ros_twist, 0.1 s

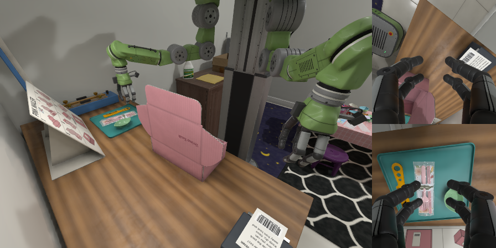R 543 -372 897, -1 0 -100, 7 100 0, 45, tips 18 -30 147, 18 31 146, -18 30 147, -18 -30 147. L 504 441 989, 7 -10 -99, 85 52 1, 37, tips 18 26 146, 18 -27 146, -18 -27 147, -18 26 146. Base. Camera 929 478 1287, -60 -60 -54, -70 71 -1

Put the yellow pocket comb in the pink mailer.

right_twist: {linear: {x: -0.013, y: -0.137, z: 0.004}, angular: {x: 0.04, y: 0.01, z: 0.00}}
right_gripper: {position: 0.045}
right_thumb: {thumb_x: 0.000, thumb_y: 0.000, thumb_z: 0.000}
right_index: {index_x: 0.000, index_y: 0.000, index_z: 0.000}
right_middle: {middle_x: 0.000, middle_y: 0.000, middle_z: 0.000}
right_ring: {ring_x: 0.000, ring_y: 0.000, ring_z: 0.000}
left_twist: {linear: {x: 0.000, y: 0.000, z: 0.000}, angular: {x: 0.00, y: 0.00, z: 0.00}}
left_gripper: {position: 0.037}
left_thumb: {thumb_x: 0.000, thumb_y: 0.000, thumb_z: 0.000}
left_index: {index_x: 0.000, index_y: 0.000, index_z: 0.000}
left_middle: {middle_x: 0.000, middle_y: 0.000, middle_z: 0.000}
left_ring: {ring_x: 0.000, ring_y: 0.000, ring_z: 0.000}
cmd_vel: {linear: {x: 0.000, y: 0.000}, angular: {z: 0.00}}
